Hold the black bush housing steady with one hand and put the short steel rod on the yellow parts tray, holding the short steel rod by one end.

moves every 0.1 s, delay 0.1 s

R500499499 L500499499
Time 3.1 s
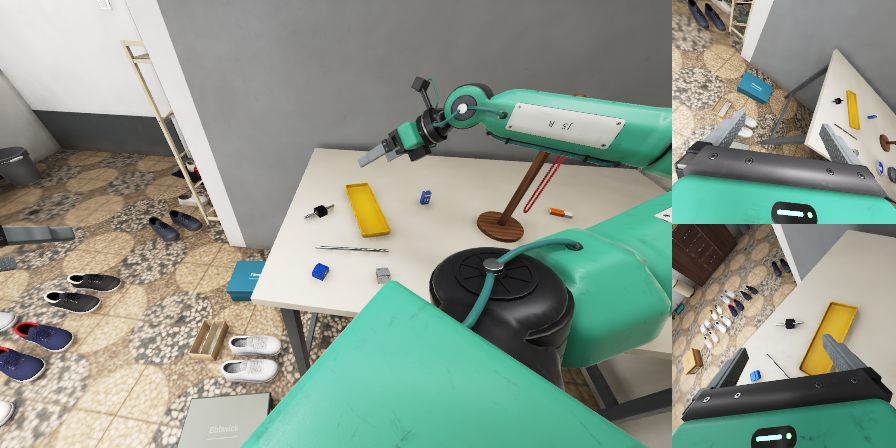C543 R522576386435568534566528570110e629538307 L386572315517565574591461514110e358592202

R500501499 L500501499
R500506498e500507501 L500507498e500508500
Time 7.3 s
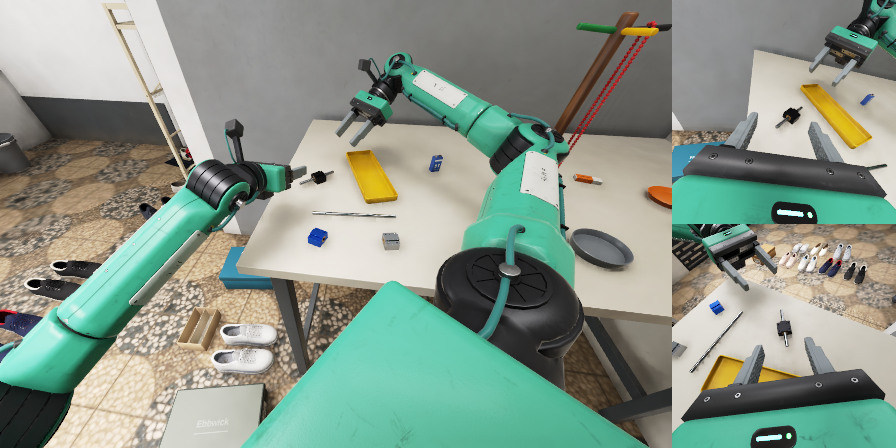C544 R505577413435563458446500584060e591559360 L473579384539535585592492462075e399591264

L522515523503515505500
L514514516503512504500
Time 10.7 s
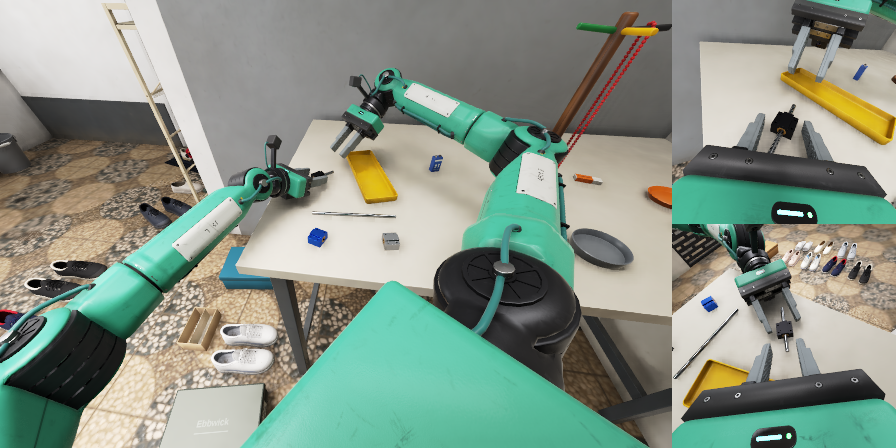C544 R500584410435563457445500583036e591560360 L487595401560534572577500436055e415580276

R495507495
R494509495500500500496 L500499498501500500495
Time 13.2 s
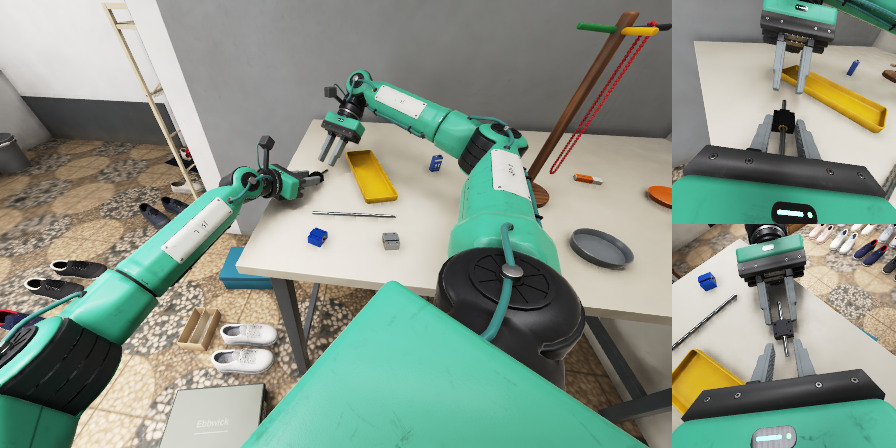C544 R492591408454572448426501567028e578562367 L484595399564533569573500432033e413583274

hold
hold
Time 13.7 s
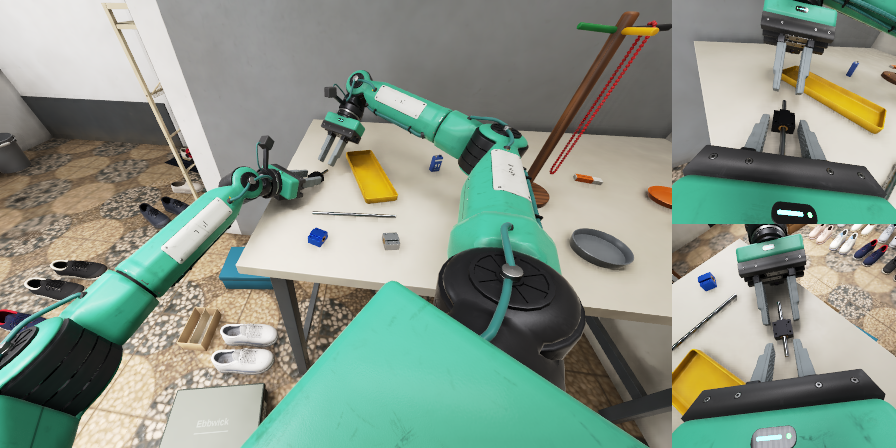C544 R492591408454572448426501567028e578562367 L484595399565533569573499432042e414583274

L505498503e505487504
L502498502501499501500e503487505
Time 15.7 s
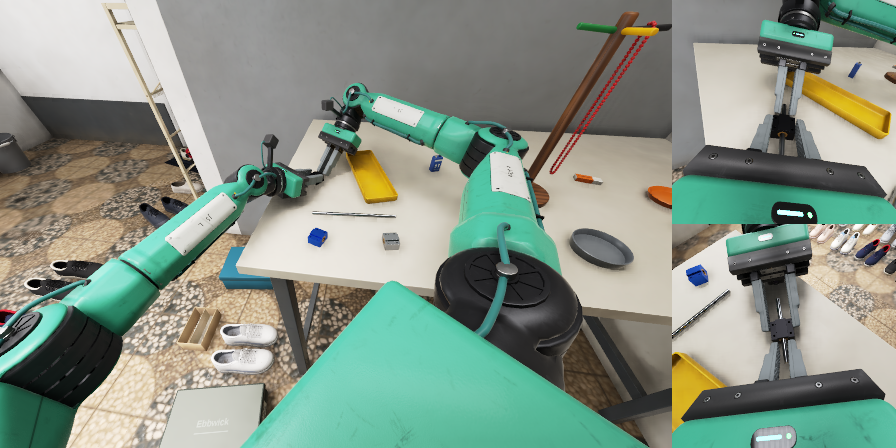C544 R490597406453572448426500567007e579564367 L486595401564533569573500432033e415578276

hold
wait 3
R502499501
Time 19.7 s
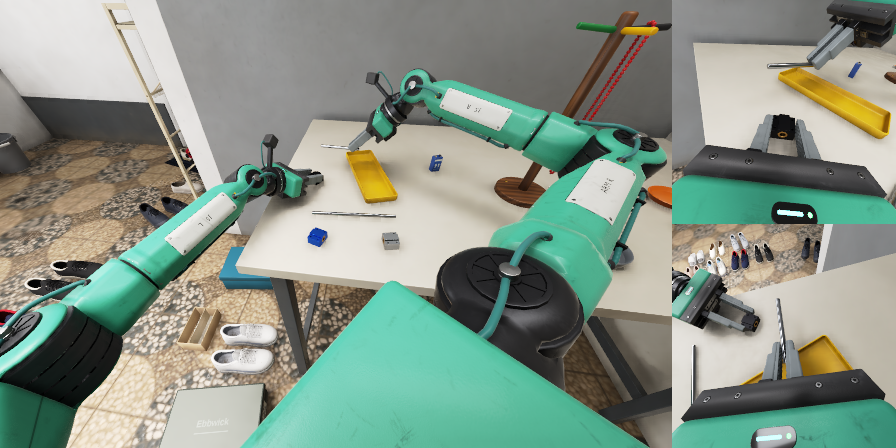C544 R510582414434573517526500597007e612554341 L486595401564533569574500432033e415578276

R509498491500518500500
R509498491500518500500
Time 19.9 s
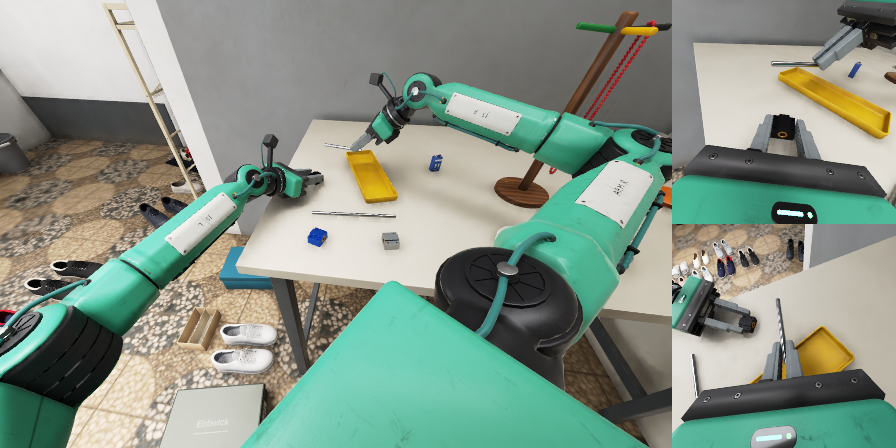C544 R512582412437573526539500592007e615553337 L486595401564533569574500432033e415578276

R509498491500518500500
R509499491500518500500
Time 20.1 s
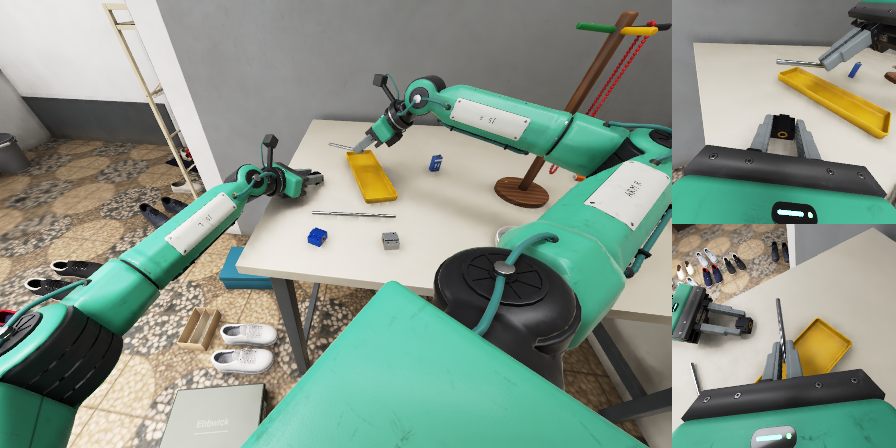C544 R514582411441573535551500586007e617551334 L486595401564533569574500432033e415578276

R509499491500518500500
R509501491500518500500e505497492
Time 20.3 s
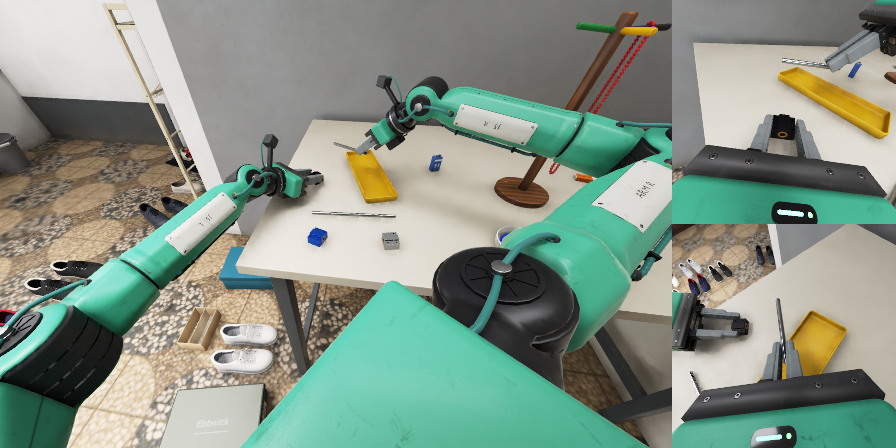C544 R516582409447573542562500578007e619549331 L486595401564533569574500432033e415578276

R510502491500518499500
R510503491499518499500
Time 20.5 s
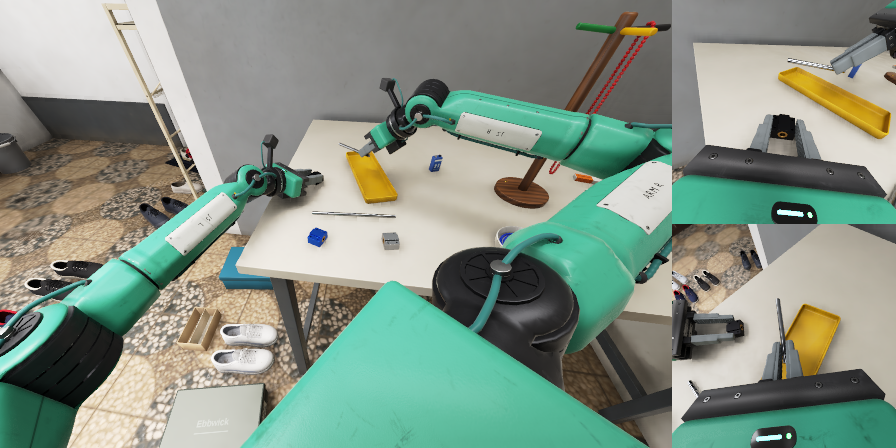C544 R518583407453573549573500569007e620548329 L486595401564533569574500432033e415578276

R509504491499518500500
R508505492500518500500
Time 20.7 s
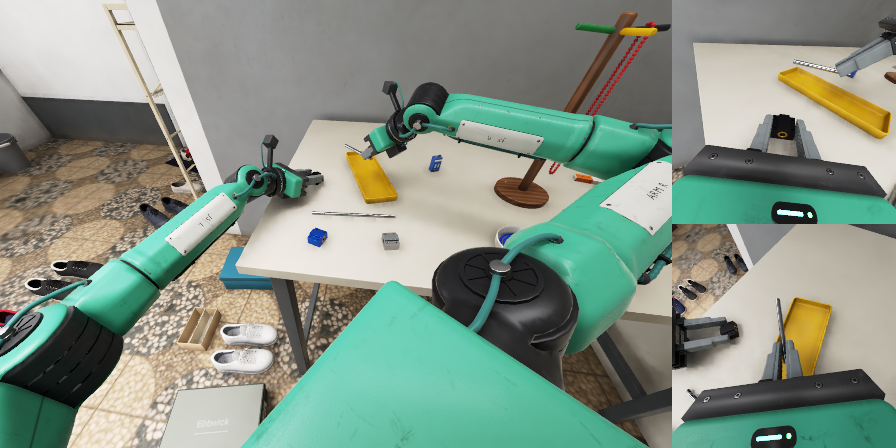C544 R520584406461574555581500558007e621548328 L486595401564533569574500432033e415578276

R508507493500518500500
R507509493500518500500
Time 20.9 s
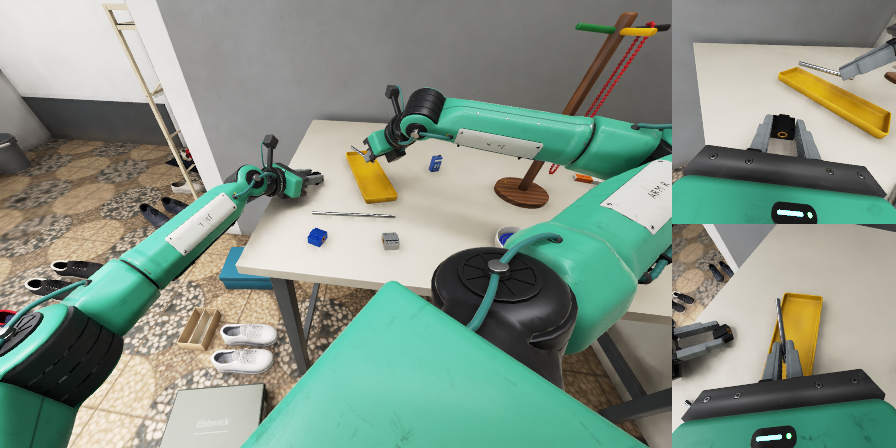C544 R522585404469574560588500547007e621547327 L486595401564533569574500432033e415578276

R507512494500516500500
R505515496500510499500
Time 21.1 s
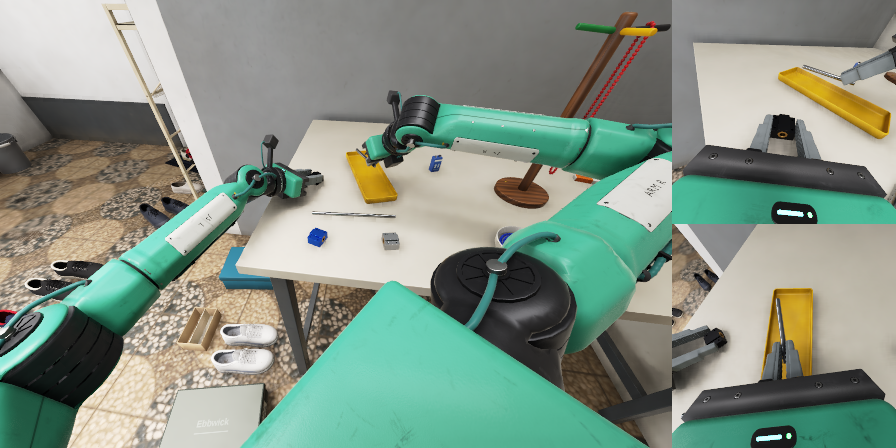C544 R524588403477574563594500535007e620547328 L486595401564533569574500432033e415578276

R502516496
R501510497
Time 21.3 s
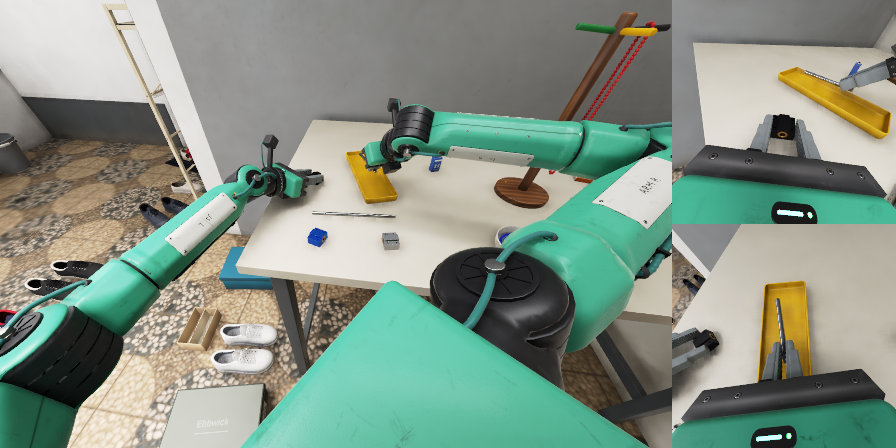C544 R524592402481574565596499529007e620547329 L486595401564533569574500432033e415578276

hold
hold
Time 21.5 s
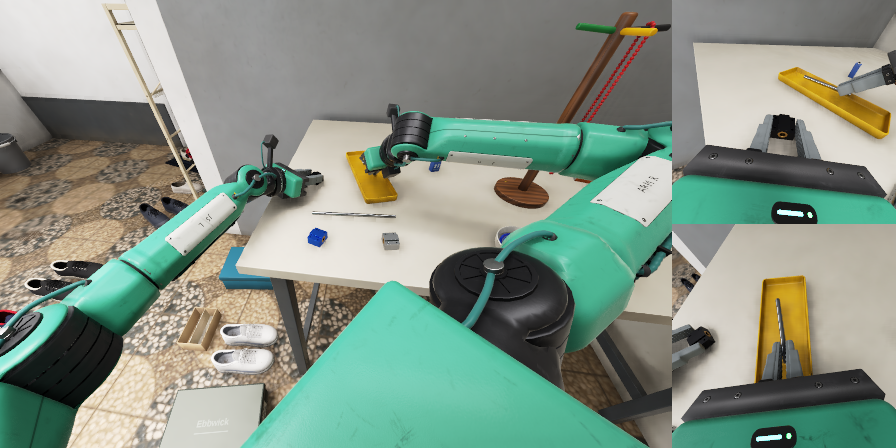C544 R525594402481574565596499529007e620547329 L486595401564533569574500432033e415578276

hold
R500500499
R500502499
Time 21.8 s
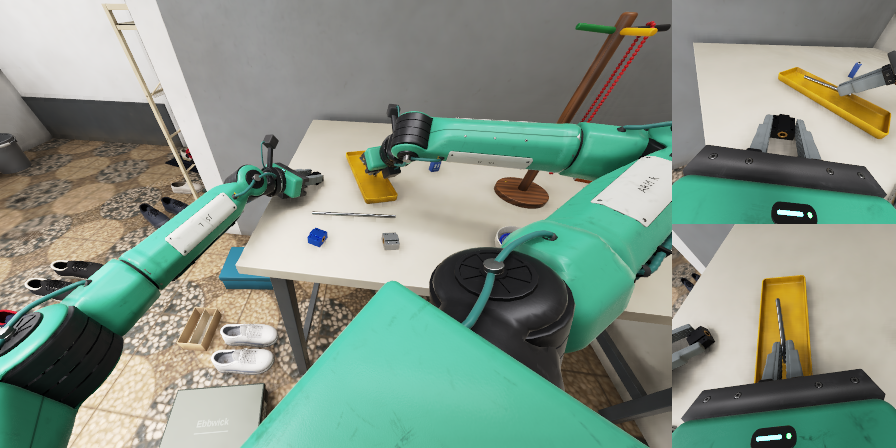C544 R525593402481574564596499529007e620547329 L486595401564533569574500432033e415578276

R499504499
R499504499
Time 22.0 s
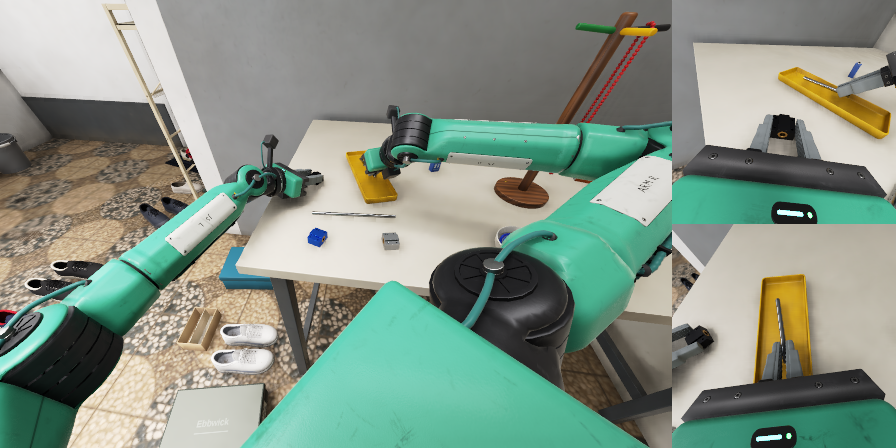C544 R525594402481574564596499529007e620546329 L486595401564533569574500432033e415578276

R500504499
R501504499
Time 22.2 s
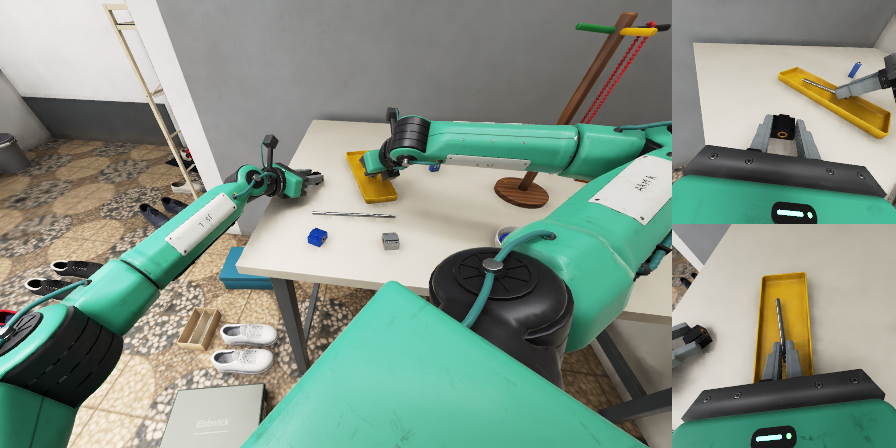C544 R524596402481574564596499529007e619547330 L486595401564533569574500432033e415578276

R500504498
R500504498
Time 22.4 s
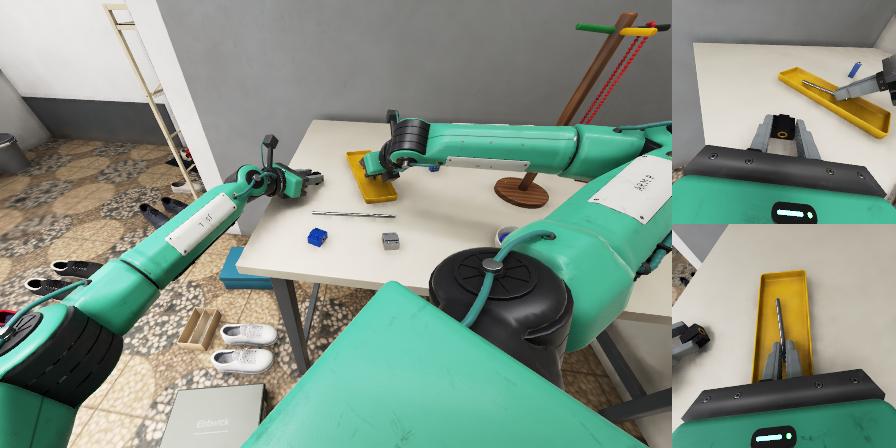C544 R525597402481574564596499529007e619546330 L486595401564533569574500432033e415578276

R500504499
R500504499
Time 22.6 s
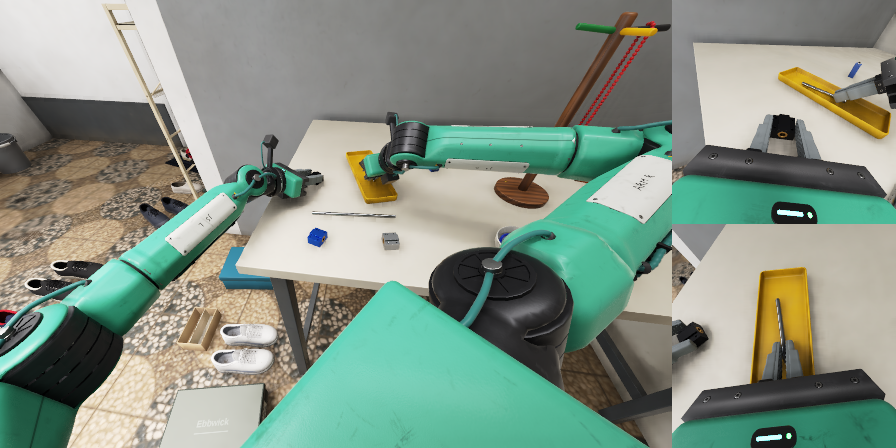C544 R524598402481574565596499529007e619546330 L486595401564533569574500432033e415578276

R500498499
hold
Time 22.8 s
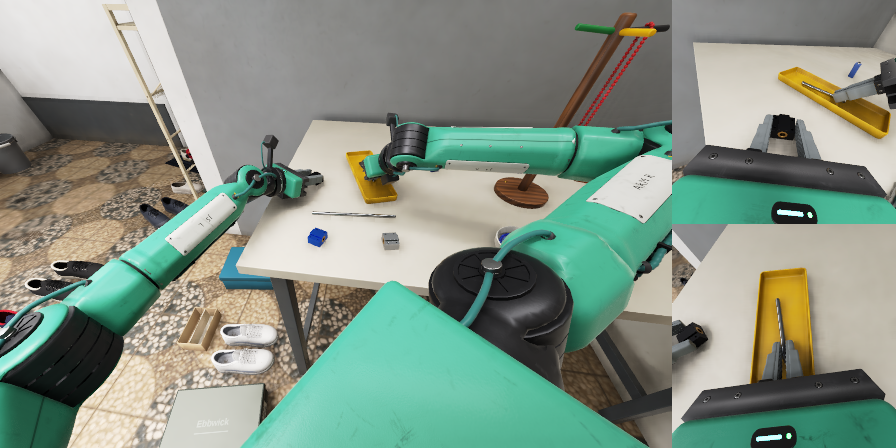C543 R525598402481573565596499529007e619546330 L486595401564533569574500432033e415579276

hold
hold
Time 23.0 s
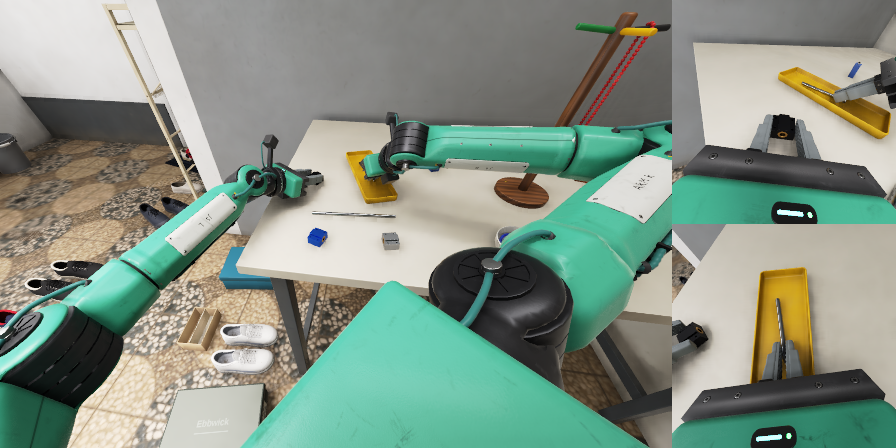C544 R524598402481574564596499529007e619546330 L486595401564533569574500432033e415578276

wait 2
R500499499500500501513
hold
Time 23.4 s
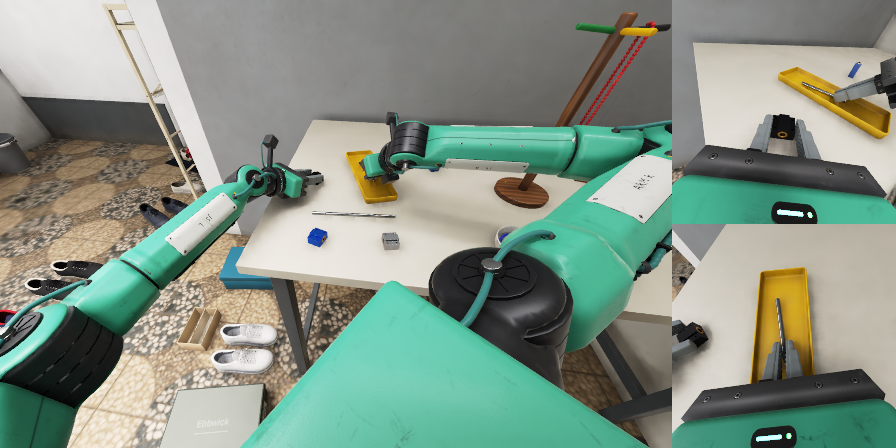C544 R524598402481574564596499529007e619546330 L486595401564533569574500432033e415578276

hold
hold
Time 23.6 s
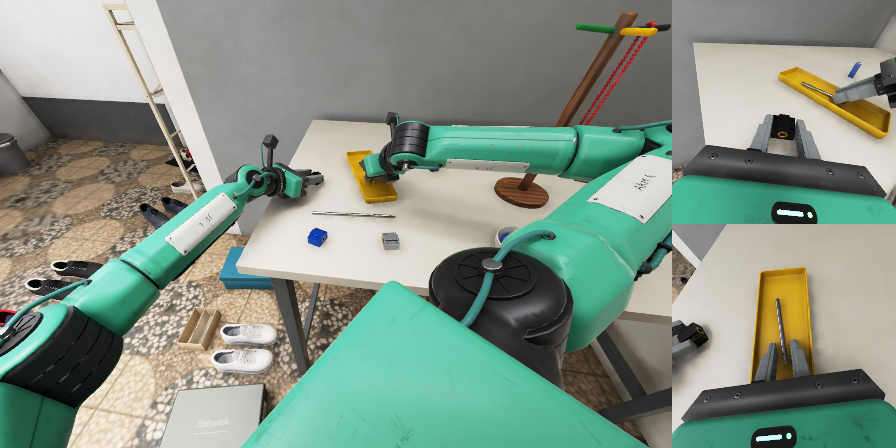C544 R525598402480574564596500529020e619546330 L486595401564533569574500432033e415578276

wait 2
R502490494500500499500 L500499498500500500523
R503481488
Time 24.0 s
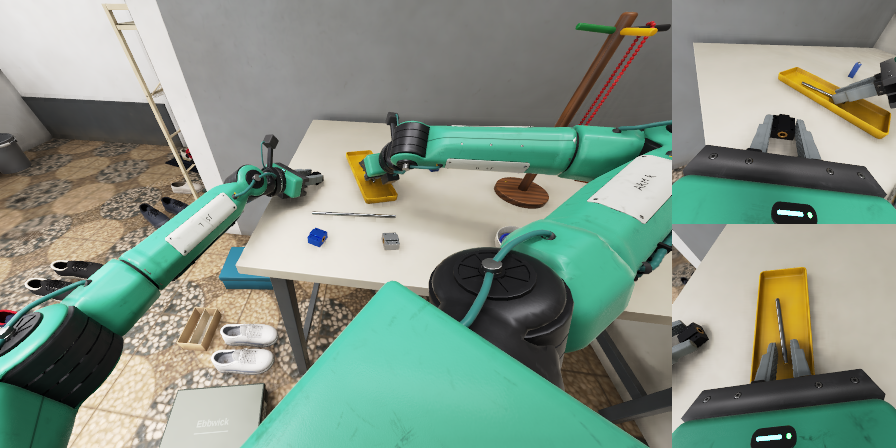C544 R525598402481574564596500529020e619546330 L486595401564533569574500432034e415578276

R505474482
R507470478 L500496498
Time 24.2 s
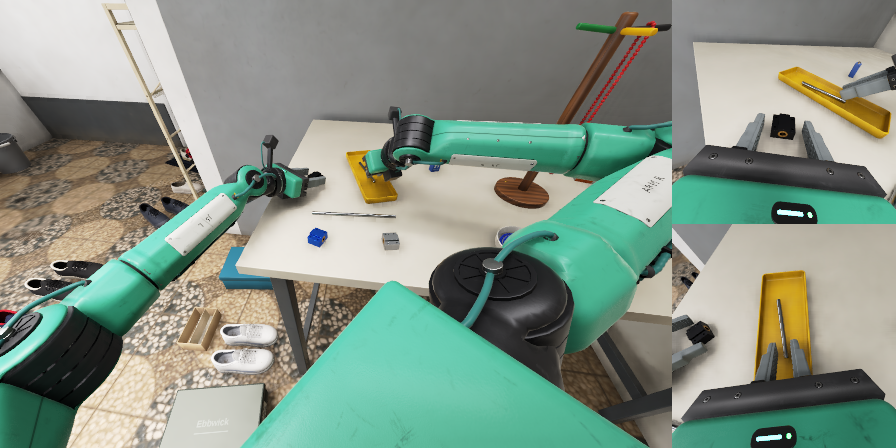C544 R525593399481574564596499529020e620546328 L486595401564533569574500432056e415578276

R508469475 L497490495
R508470474 L493482491
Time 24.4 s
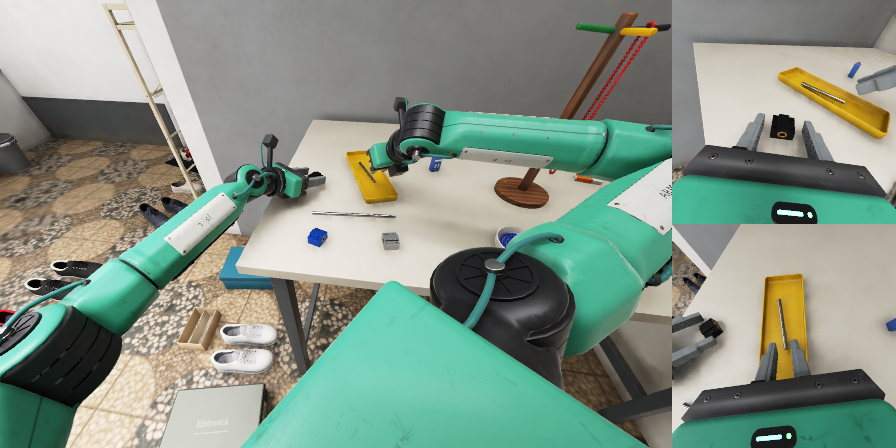C544 R527586394481574564596499529020e622545324 L486594401564533569573500432056e415578276

R507474477501501499500 L488475486
R505480482 L486470482
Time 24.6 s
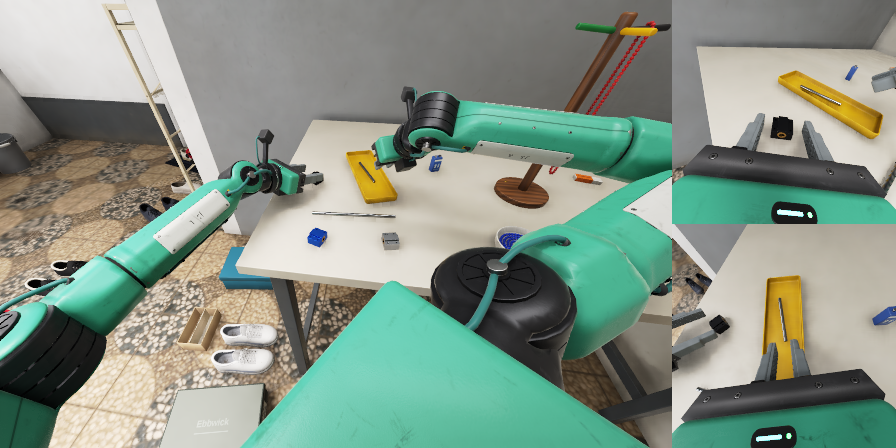C544 R528580389481574564596499529020e624544320 L484590399564533569574500432056e411576275

R502489490500500500500 L483468480
L483469480
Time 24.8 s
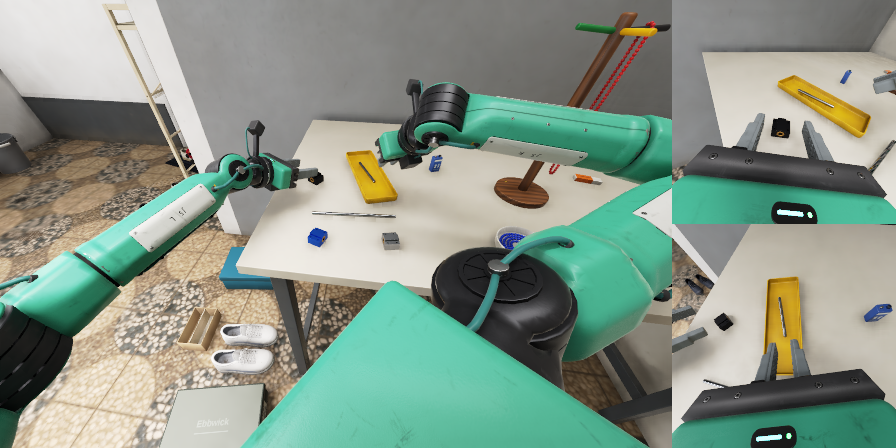C544 R529577386482574565596498529020e626543318 L480584395564533570574500432056e405571273

R500499499 L485474482
L489480485
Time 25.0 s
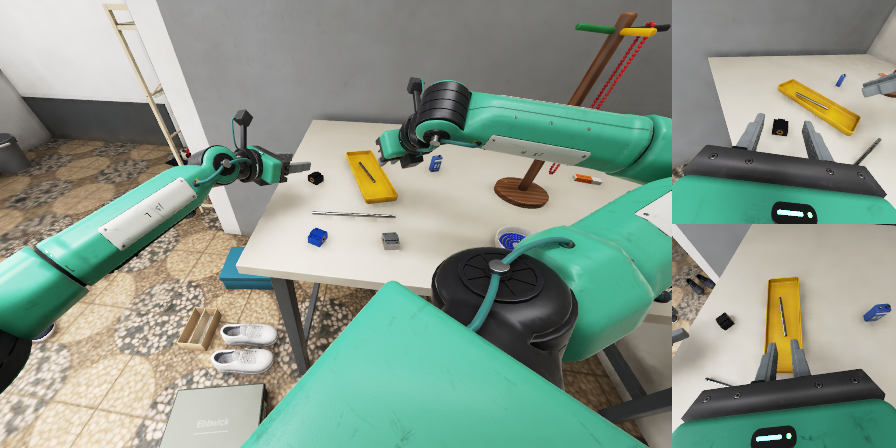C544 R529577385482574565596499529020e626543317 L476578391564533570574500432056e399566270

L494488491
hold
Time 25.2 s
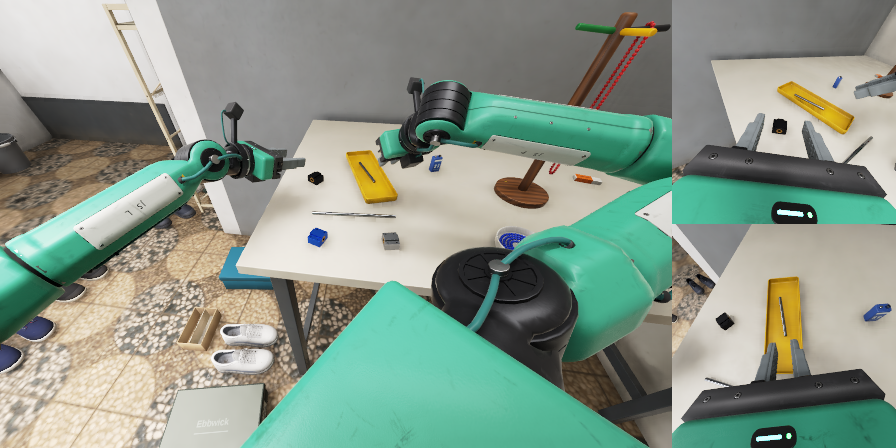C544 R529577385482574565596499529020e626543317 L474574389564533570574500432056e395563268

R501499499
hold
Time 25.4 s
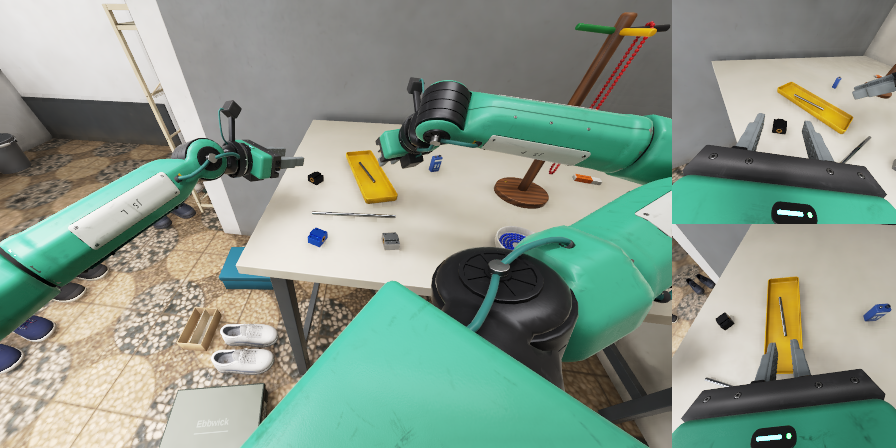C544 R529577385482574565596499529020e626543317 L474574388564533569574500432056e395563268

hold
L500499498
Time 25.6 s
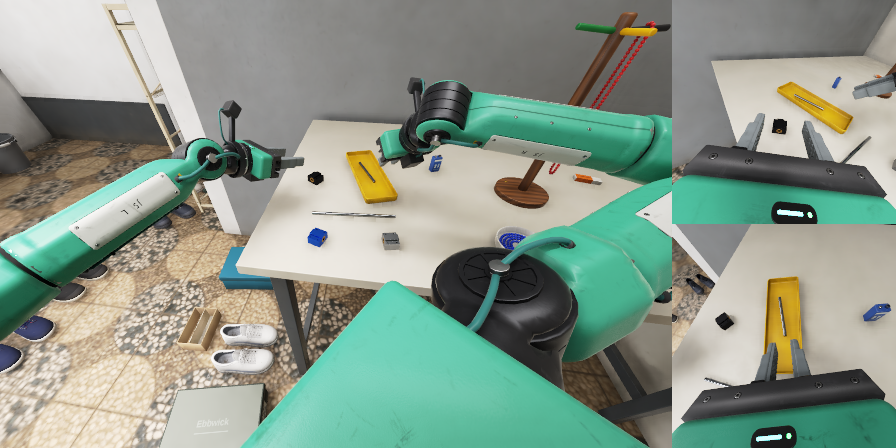C544 R530577385482574565596499529020e626543317 L474574388564533569574500432056e395563268

hold
hold
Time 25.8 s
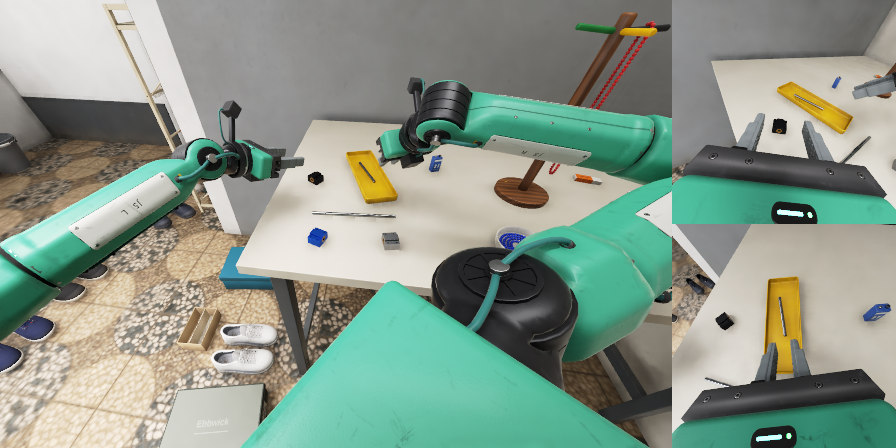C544 R530577385482574565596499529020e626543317 L474574388564533569573500432056e395563268

hold
hold
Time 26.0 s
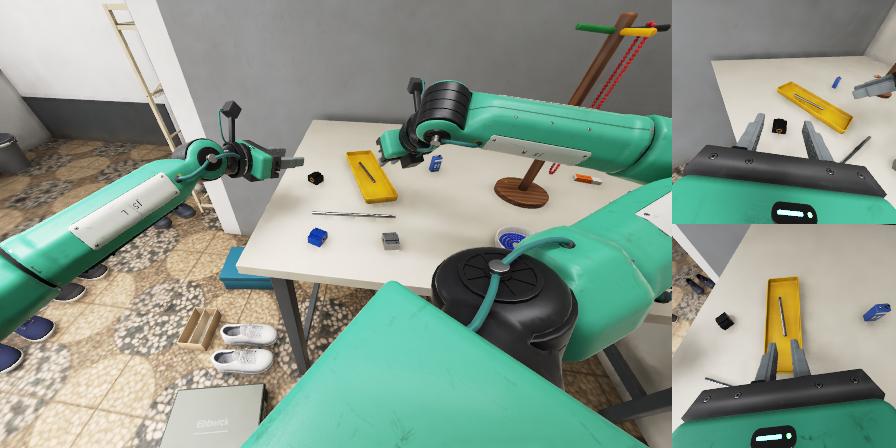C544 R530577385482574565596499529020e626543317 L474574388564533569573500432056e395563268

hold
hold
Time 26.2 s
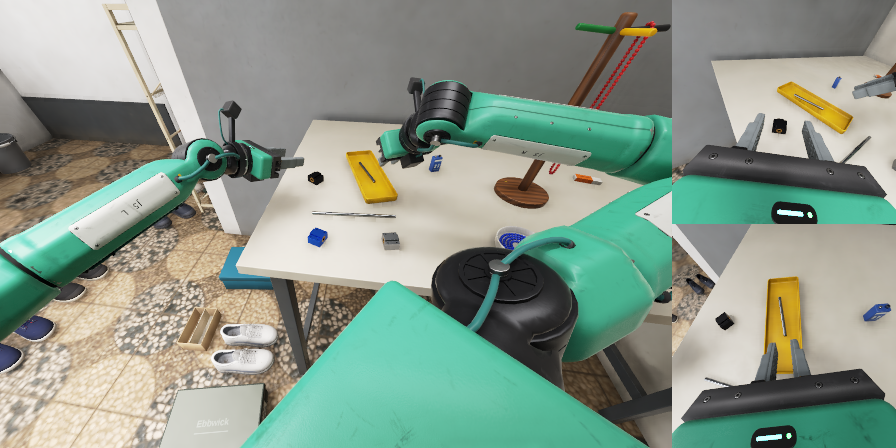C544 R530577385482574565596499529020e626543317 L474574388564533569573500432056e395563268

done
